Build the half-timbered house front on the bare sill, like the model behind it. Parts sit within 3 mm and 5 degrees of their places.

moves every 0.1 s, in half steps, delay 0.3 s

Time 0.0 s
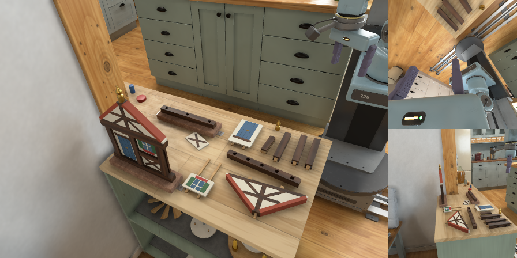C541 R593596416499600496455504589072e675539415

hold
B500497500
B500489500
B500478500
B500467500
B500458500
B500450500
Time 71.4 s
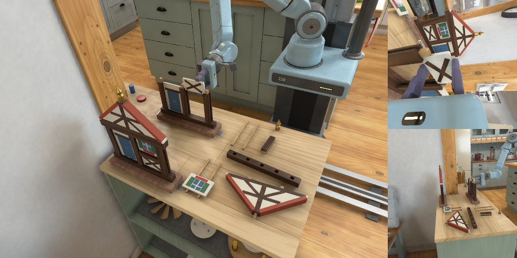C541 R498622448450505414498400496049e528553540

R500502500
R503514501
R503530501498500501500
R503546501e473546495
R500560500e469556490
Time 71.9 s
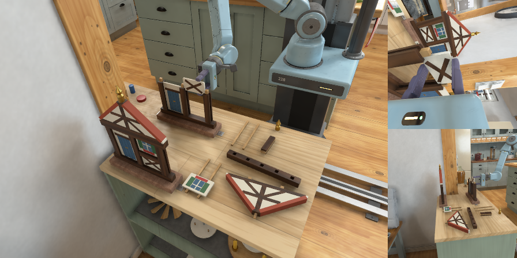C541 R498622449450501413499400499049e526556541

R500566500e469562495
R500568500e471566494
R500562500
R502554499
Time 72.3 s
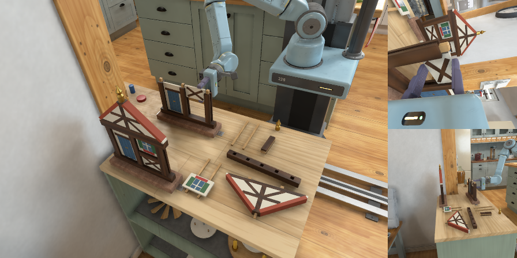C541 R498631449450500413500400500049e521565540

R501540502
R500524500
R500512500
hold
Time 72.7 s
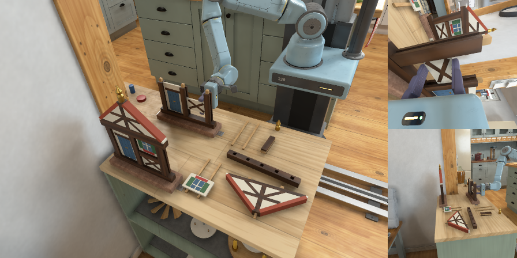C541 R498645449450500413500400500049e515578539

hold
hold
R500498500500500500510
R500498500500500500505
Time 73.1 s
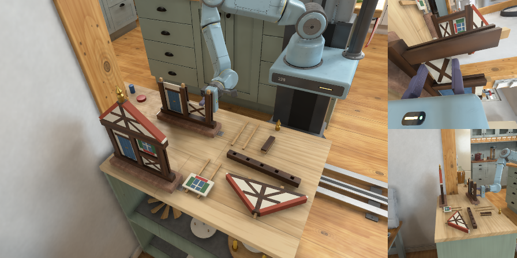C541 R498648449450500413500400500049e514582539

hold
hold
R501502502
R502500504
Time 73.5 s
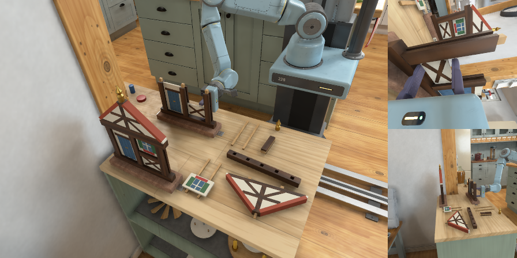C541 R498648449450500413500400500057e515581539

R503500505
R503500507
R504500509
R507500510
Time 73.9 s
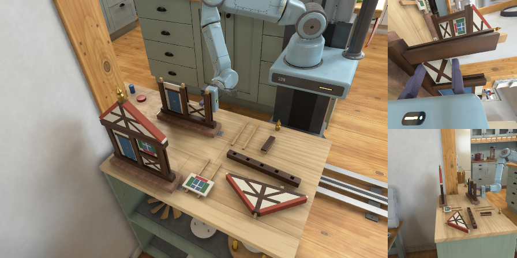C541 R499648449450500413500400500054e514582540

R509498514
R511498519
R516498519505498502480
R521500517515498504500
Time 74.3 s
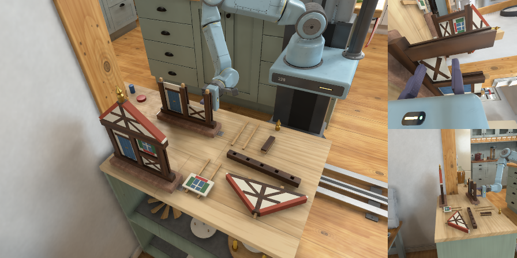C541 R500648451450500414500400500054e515581541

R527502509524496504500
R533504500531492505500
R537506489536490505500e524430440
R541508483537490507500e527432427
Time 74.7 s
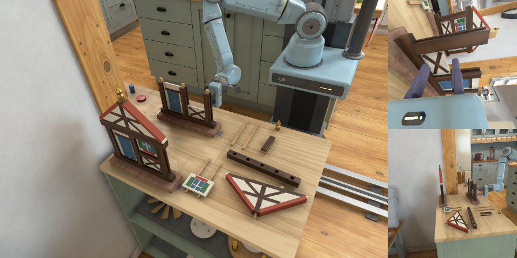C541 R503648455450504413501400495039e516578543

R541508478537490507500e530438428
R538510477536490505500e533444429
R537510476536490505500
R538512473537488507500
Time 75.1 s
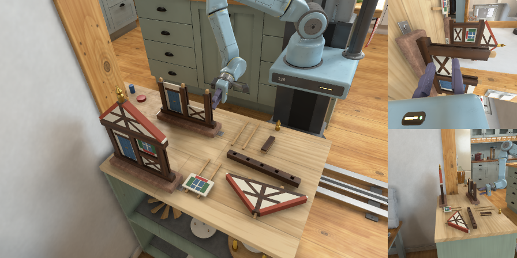C541 R511649453456524414507405470034e521564531

R537510471537488507500
R535510472534488506500
R536512474534488506500
R534512473536486505500
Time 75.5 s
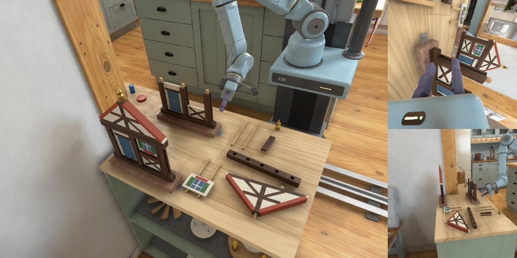C541 R519652448461545420515417446034e529552515

R535512472536484505500
R535512472535484503500
R535512472535484503500
R534510473533484504500
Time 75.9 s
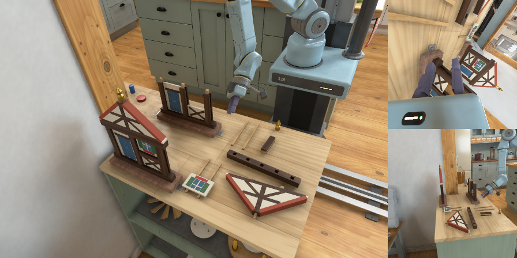C541 R527654442466563430525435429034e540544500

R534510473532482502500
R534512473533480500500
R534510473531480501500
R535510472530478499500
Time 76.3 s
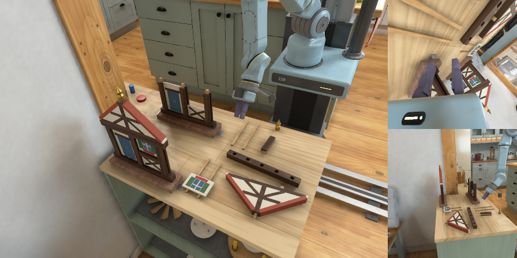C541 R535657436471578445536455418034e553538486

R536510474530478497500
R534510475530476497500
R536510474529476495500
R535508472528476493500
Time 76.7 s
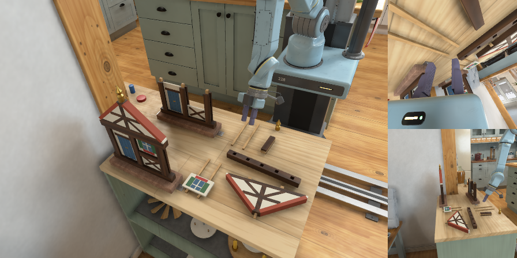C541 R543659430479590461549475417034e565537475

R535508472528474493500
R534508475525472492500
R534510477524474491500
R530508479522476490500
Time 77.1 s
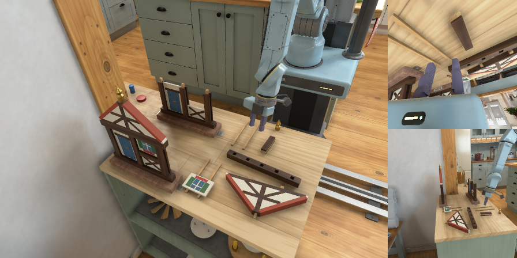C541 R550661425488597478564491423034e574538467

R523508483516480492500
R513506490511488495500
R508504494507494497500
R504504498504496498500
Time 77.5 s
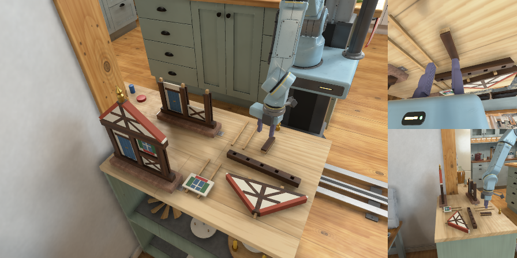C541 R558663419497600495577499437034e576542461

R502502499
hold
hold
hold
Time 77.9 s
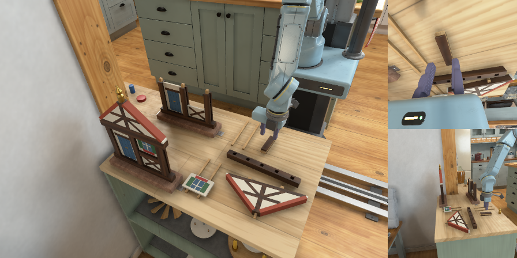C541 R560664418500600501582500442034e576545459

R498510501
R498522501
R498532501
R500534500
R500530500
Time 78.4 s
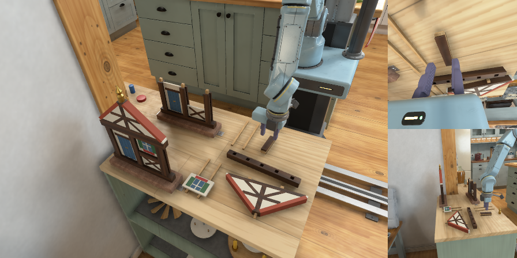C541 R560665418500600500582500442034e575545459

R500522500
hold
R500502500
R500500500499500498466
